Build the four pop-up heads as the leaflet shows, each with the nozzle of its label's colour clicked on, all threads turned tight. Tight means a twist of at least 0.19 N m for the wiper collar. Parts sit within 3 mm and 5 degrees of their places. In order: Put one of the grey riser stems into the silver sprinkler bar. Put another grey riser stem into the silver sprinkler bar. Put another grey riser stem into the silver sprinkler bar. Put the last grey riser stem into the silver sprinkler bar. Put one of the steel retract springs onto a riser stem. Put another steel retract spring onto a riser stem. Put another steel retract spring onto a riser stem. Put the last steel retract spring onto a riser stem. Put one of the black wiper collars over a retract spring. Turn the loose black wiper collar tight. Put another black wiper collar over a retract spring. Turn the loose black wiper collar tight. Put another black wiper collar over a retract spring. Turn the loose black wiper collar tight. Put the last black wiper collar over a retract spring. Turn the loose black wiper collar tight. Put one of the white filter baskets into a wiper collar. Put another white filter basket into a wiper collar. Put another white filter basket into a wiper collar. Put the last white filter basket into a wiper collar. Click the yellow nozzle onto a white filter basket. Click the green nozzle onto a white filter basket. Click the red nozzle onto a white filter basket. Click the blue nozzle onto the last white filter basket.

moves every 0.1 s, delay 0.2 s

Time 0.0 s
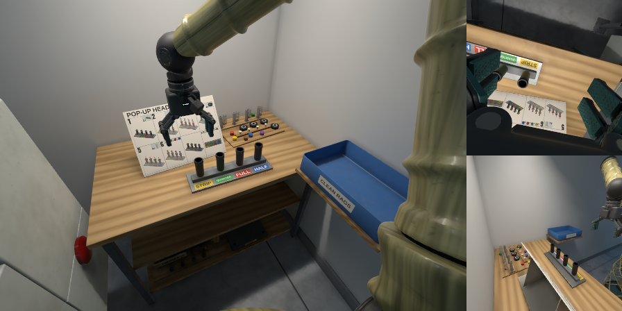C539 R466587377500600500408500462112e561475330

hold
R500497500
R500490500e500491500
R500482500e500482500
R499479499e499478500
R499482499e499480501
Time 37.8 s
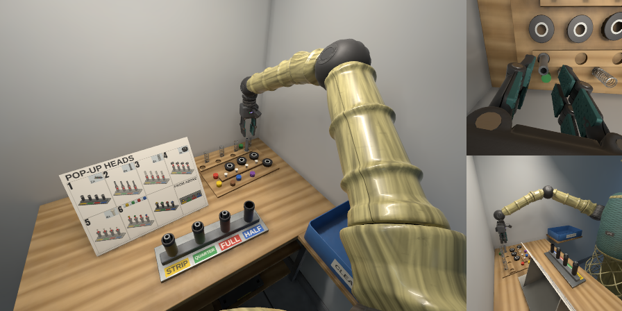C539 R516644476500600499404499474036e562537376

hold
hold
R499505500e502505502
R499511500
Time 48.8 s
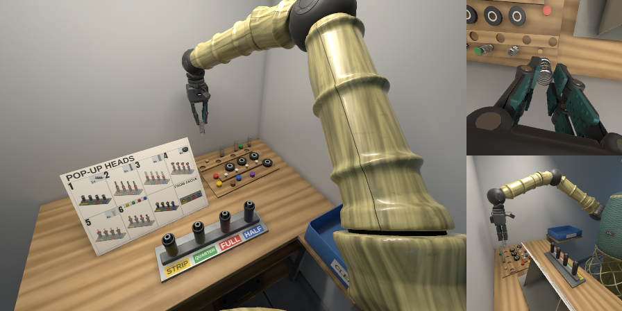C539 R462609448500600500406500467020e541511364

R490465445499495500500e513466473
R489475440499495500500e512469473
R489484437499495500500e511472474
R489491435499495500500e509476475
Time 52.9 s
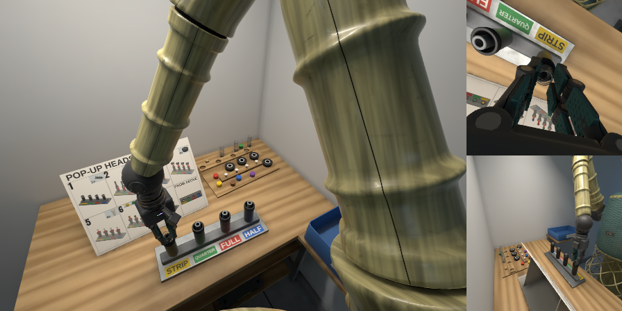C539 R449639331501600500421500439020e512480329

R500502500e498501500
Re499500500
hold
hold
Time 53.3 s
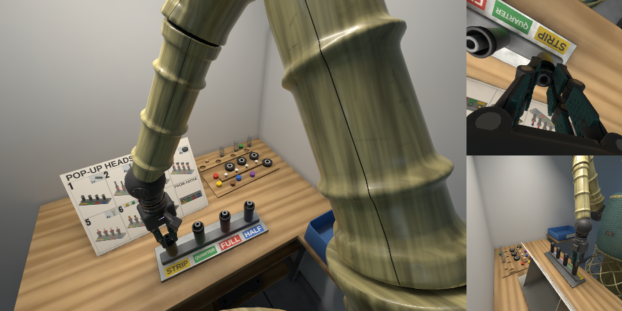C539 R449643331500600500421500439020e508482329

R500500499500500500515
hold
hold
R500500500
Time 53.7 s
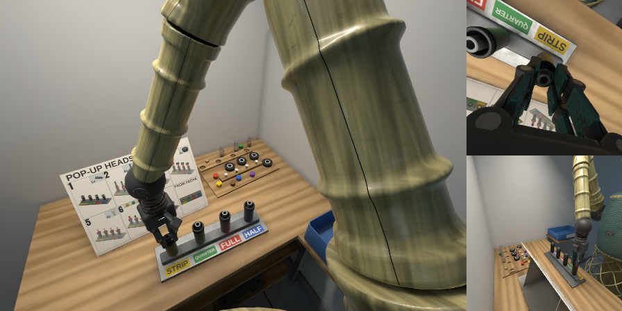C539 R449644331500600500421500439029e508482329

R500498500
R500488500
R500476501
R502460508500501500500e540486498
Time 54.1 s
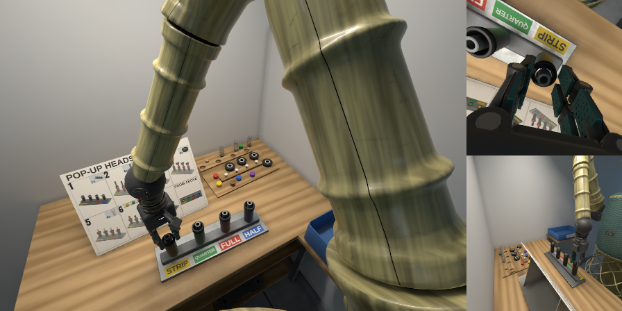C539 R449643331500600500421500439036e508481329

R505450518500502500506e552486501
R509455535500503500500e554493507
R512467550500504500500e547502514
R514481561500504500500e538510520
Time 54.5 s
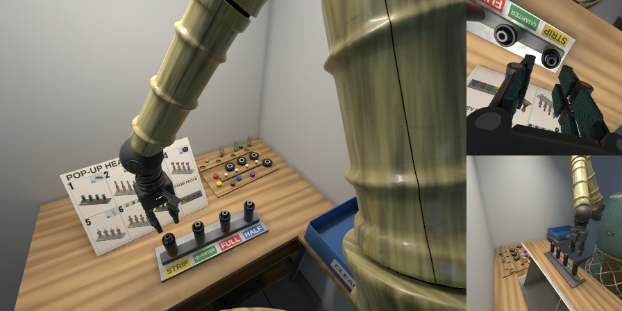C539 R450625336500600500420500440042e524476328

R516490565500504500500e530514522
R517494566500505499500e524516522
R517494566500505499500e520517520
R516494566501505500500e517516519
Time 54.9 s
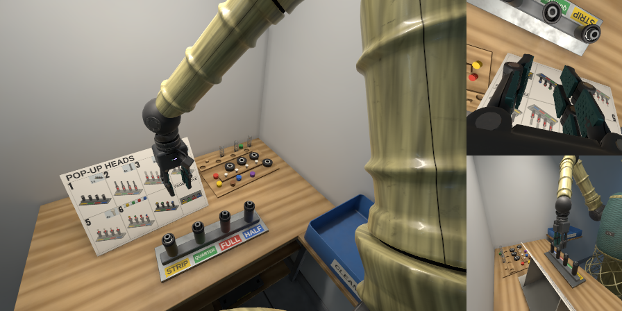C539 R457617362500600500416499445042e542479335

R516494566501505500500e515517519
R517494566501506499500e511518518
R517495566501506499500e508519518
R516494566501505500500e506520518
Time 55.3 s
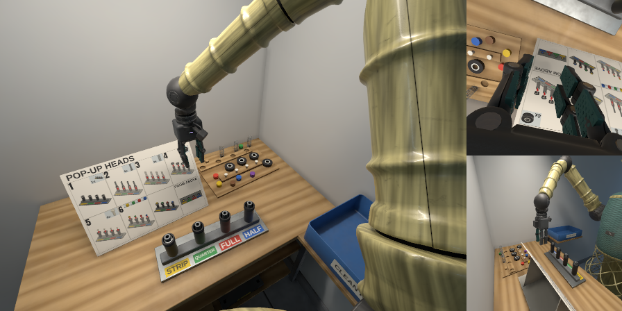C539 R464614391500600499412499452042e551487345

R516495566501505500500e503521519
R516496566501505500500e500522519
R516497567501505500500e497524520
R516502566502505499500e494528522
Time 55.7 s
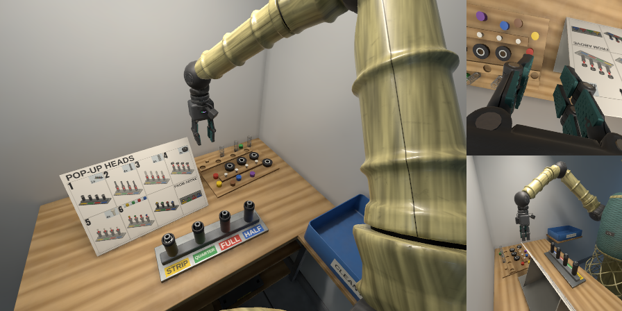C539 R471611419500600499409499459042e554496353

R516510564502505499500
R515523560501505500500
R513535555501505500500
R510548544501504499500
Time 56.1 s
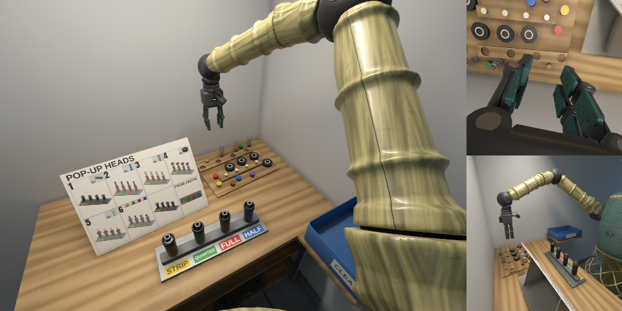C539 R478613447500600499406500466042e552508362

R507557532502504499500e487545522
R504560520502503500500
R503557511501503500500
R500544504
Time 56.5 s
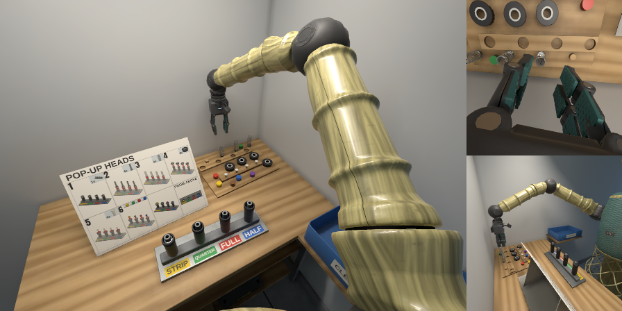C539 R482634464500600499404500472042e546527373

R499529500
R499513499
hold
hold
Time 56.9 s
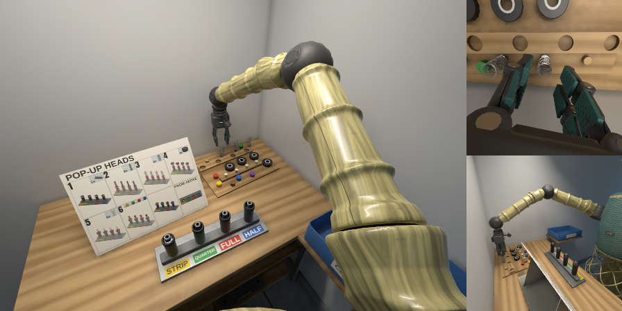C539 R482650466500600499403500474042e542538377

R499505500
R499510499
R499513499
R500511500
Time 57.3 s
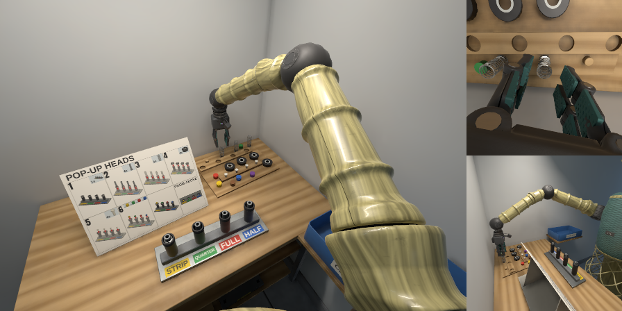C539 R482651466500600500403500474042e542539378

R500507500
R499504499501500500468
hold
hold
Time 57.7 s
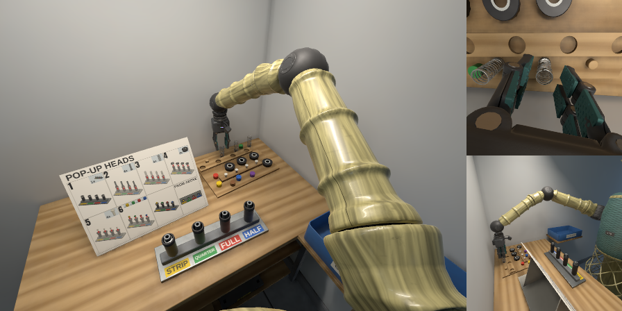C539 R482657466500600500403500474042e541542378

hold
R500498500
R500488500
R500475499e506488497
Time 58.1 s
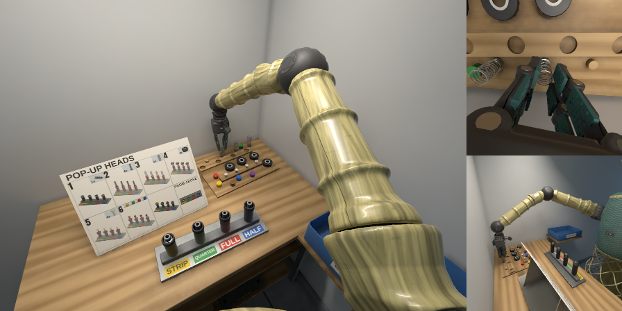C539 R482657466500600500403500474020e541542378

R499458493500499500500e510475492
R498448485500498500500e513465487
R495453467499496500500e516456481
R492466449499495500500e516454479
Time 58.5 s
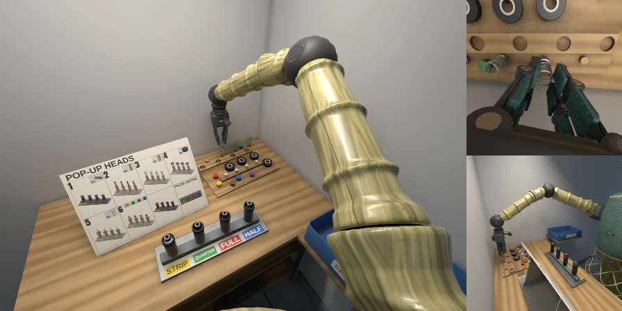C539 R482644464500600501404500473020e543536376

R490479439499495500500e515456477
R490486434499494500500e513461477
R490490433499494500500e511464477
R490490433499494500500e508467478
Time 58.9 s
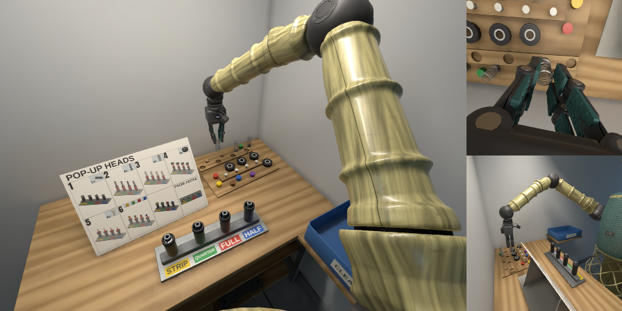C539 R479631442500600501406500466020e550516367

R490490433499493500500e506469478
R490491433498493500500e504471477
R490491433498493500500e501473477
R490491433499493500500e500474477
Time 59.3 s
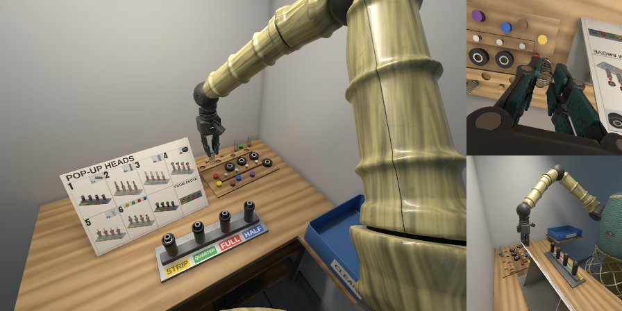C539 R475627413500600501410500457020e554501357

R490490433499493500500e499475477
R490490432499494500500e497476476
R489490433499494500500e494477476
R489491434499494500500e493479476
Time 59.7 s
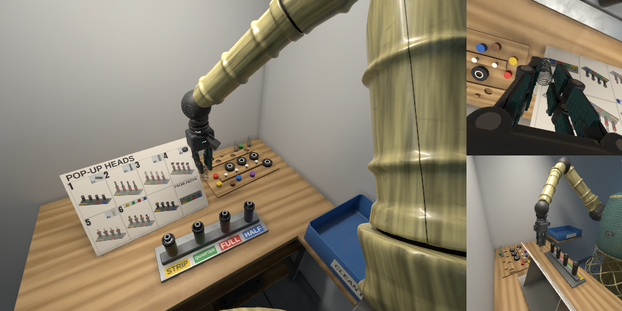C539 R471623385500600501415500448020e553489346

R490492439499495500500e492481478
R492493445499496500500e492484480
R493497455498497500500
R495504466499498500500
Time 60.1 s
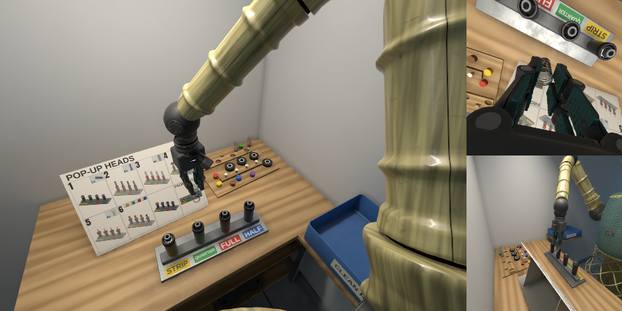C539 R467619358500600501419501441020e550479335

R496509481499499500500
R498511492499499500500
R500507498
R500503500
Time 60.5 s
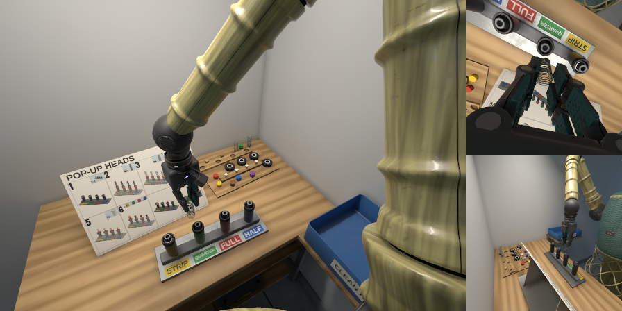C539 R465621345500600500421500439020e545474330

hold
hold
R504500496
R510501493
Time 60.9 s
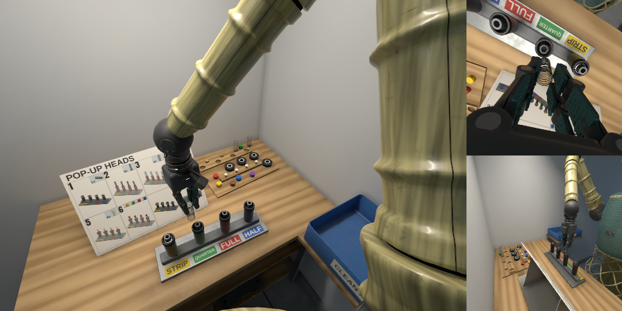C539 R465623345500600500421500439020e544475331

R511501492
R509502492
R506504495
R503506498e500502502
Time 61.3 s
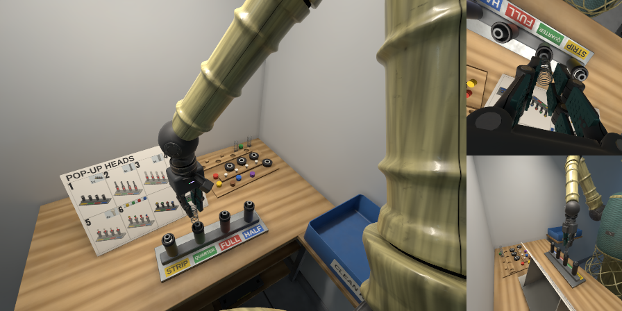C539 R469623343500600500421500439020e545474329

R501506499
R500508500
R500514500
R500520500
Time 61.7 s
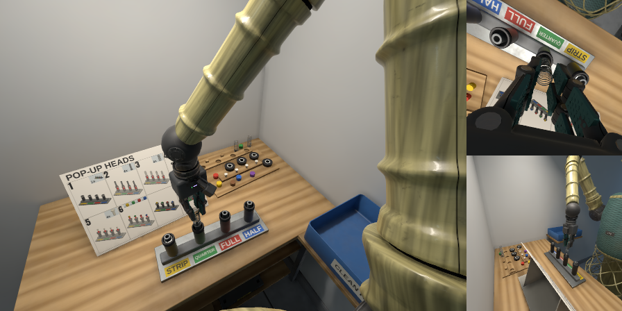C539 R470625341500600500421500439020e545474329

R499527500
R499531500e470511510
R500528499e473510509
R500520499e480507505
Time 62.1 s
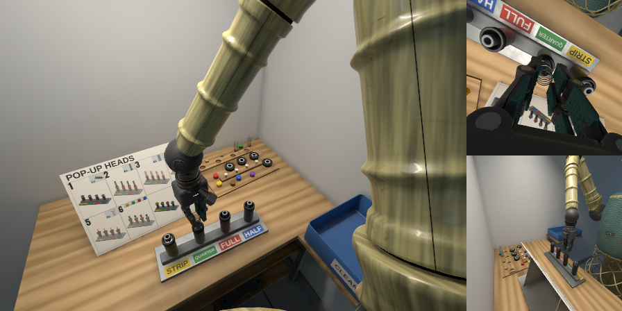C539 R470635342500600500421500439020e537476332

R500511499
R500505500
R500502500
hold
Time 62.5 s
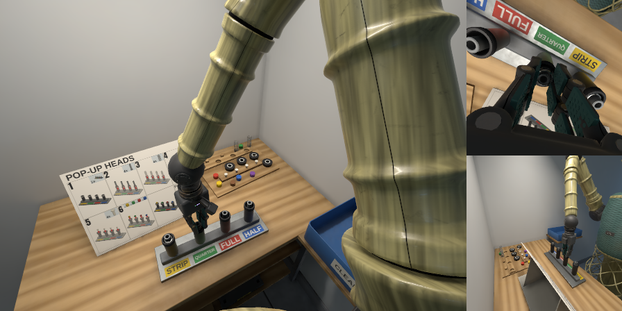C539 R470643341500600500421500439020e528480335

hold
hold
R500500500500500500515
R500500500
hold
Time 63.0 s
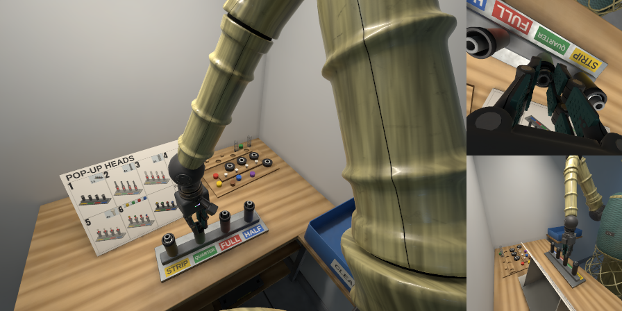C539 R470643342500600500421500439020e527480335

hold
R500493499
R500482500
R502471509500502500500
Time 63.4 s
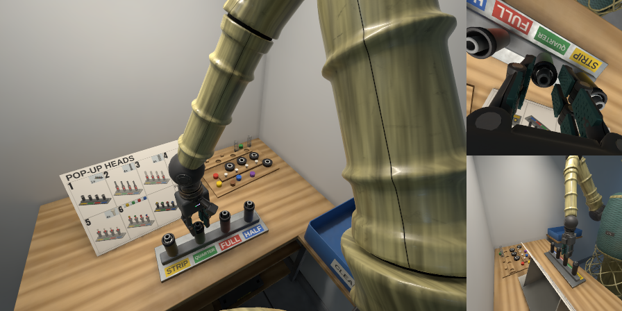C539 R470643342500600500421500439036e527480335

R506465525500504500500
R510473543500507500506e545503509
R513491557500509500500e533514519
R515506565500510499500e521520524
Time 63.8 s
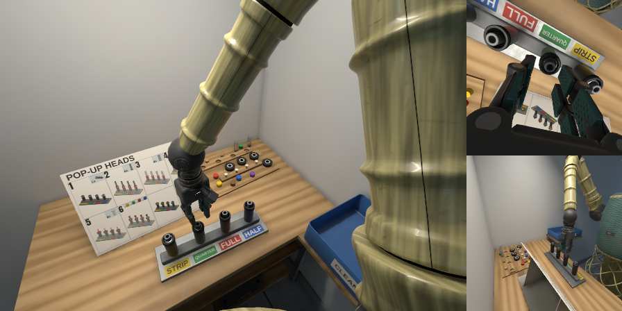C539 R471634345500600500420500440036e540477333

R515509567500510499500
R516509567501511500500
R517509566501512500500e510522522
R516509567501512500500e508524523
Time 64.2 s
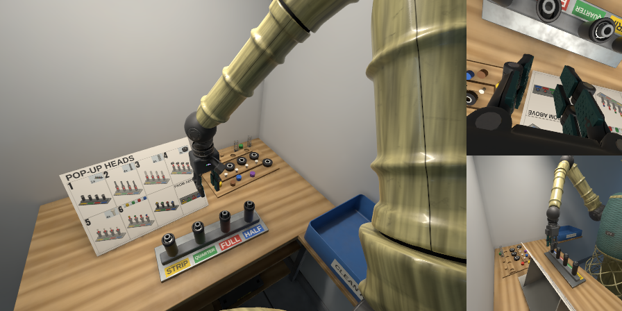C539 R477631372500600499412500453042e552485342

R515509568501512499500e505524522
R515509567501513499500e502525522
R515509566501513500500e500526521
R516509567501513500500e499528521
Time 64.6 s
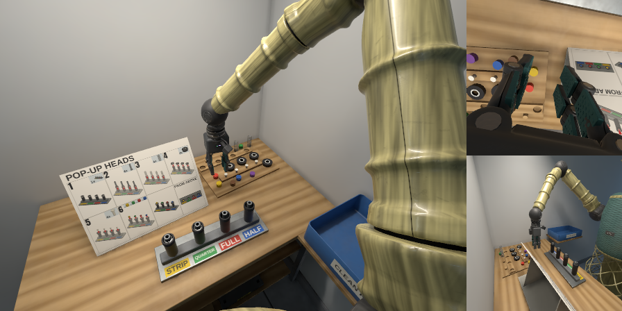C539 R484635401500600499405500469042e556495352

R516509567501512499500e497530522
R515509567502512499500e494532522
R514509567502512500500
R514509566501511500500
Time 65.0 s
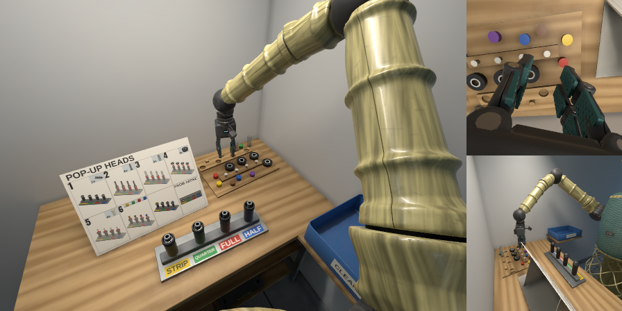C539 R491638430500600499401500488042e557508362

R515508567501510500500
R514511564502509499500
R512515558502508499500e483547520
R508518543502506500500e488543517
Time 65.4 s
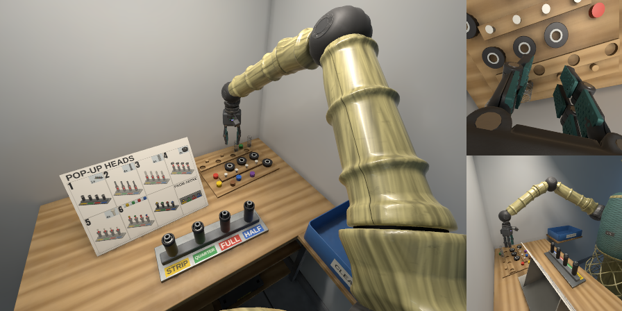C539 R497641459500600498400500505042e553524372

R504521522
R501517506
R498508499501500499500
R498501499
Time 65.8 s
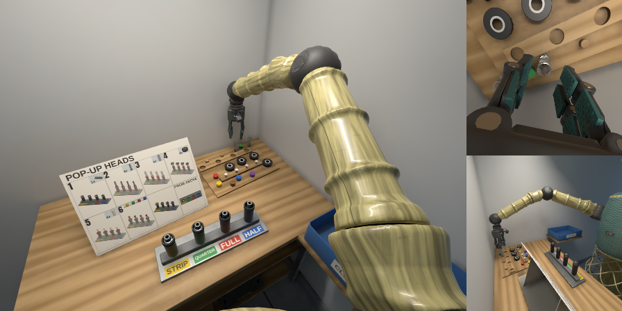C539 R501649477500600499401500514042e548542378

hold
hold
hold
R499505499
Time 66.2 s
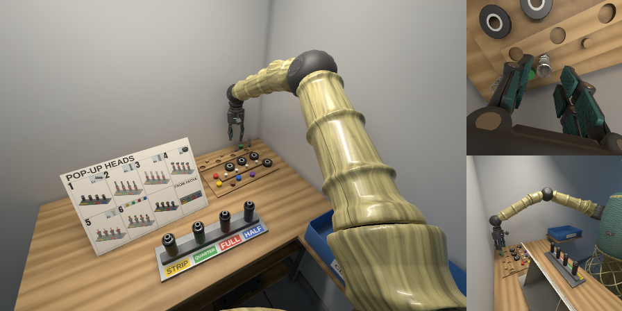C539 R501651478500600500401500514042e547543379

R499510499
R500513499
R500511500
R500507499
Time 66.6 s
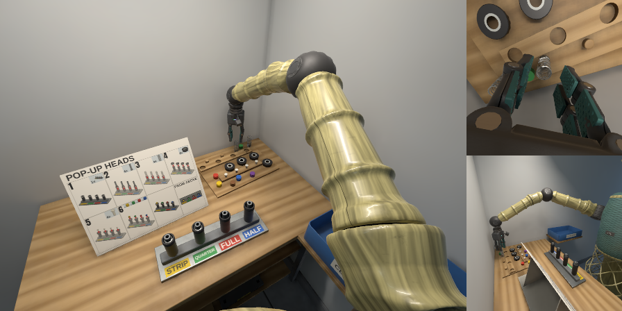C539 R501653478500600500401500514042e546544379

R500503499500500500468
hold
hold
R499500500
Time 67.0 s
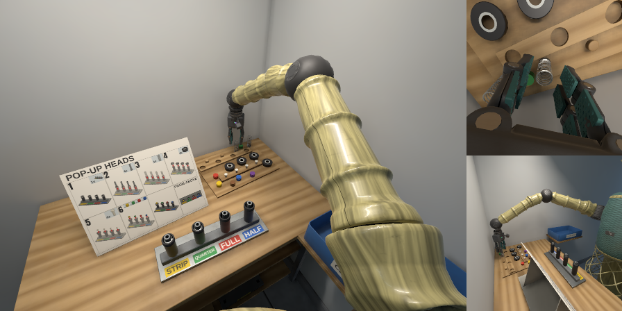C539 R501657478500600500401501514042e546546380

R499498500
R499489500
R500476498
R499460491500499500500
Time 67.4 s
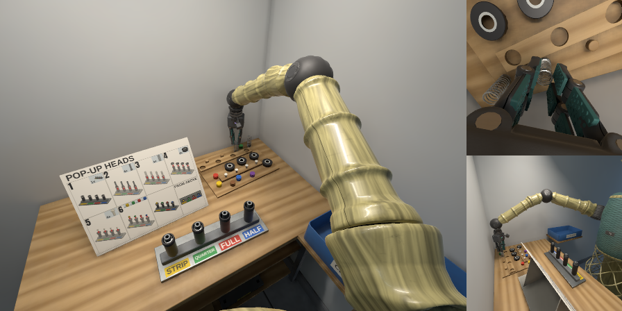C539 R501657478500600500401501514021e546546380

R497451481500498500500e515460486
R495458463500496500500
R494473446500495500500
R492483437499495500500
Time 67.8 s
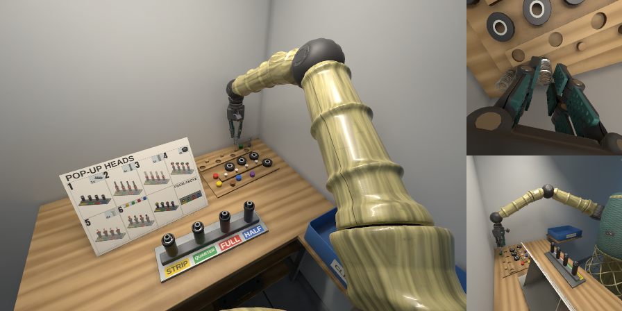C539 R501642474500600500401500512021e549534376

R492486434499494500500e518457475
R492488434498494500500
R492489434498494500500
R492489434499493500500e511466474
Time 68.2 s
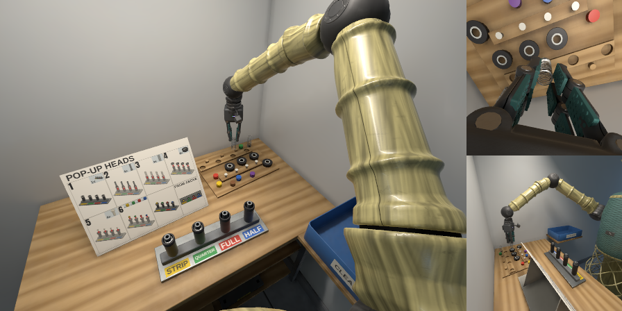C539 R498633449500600501400500504021e558513365

R491488434499493500500e511469473
R492488434499493500500e508470473
R492488434499493500500e506471473
R491488434498493500500
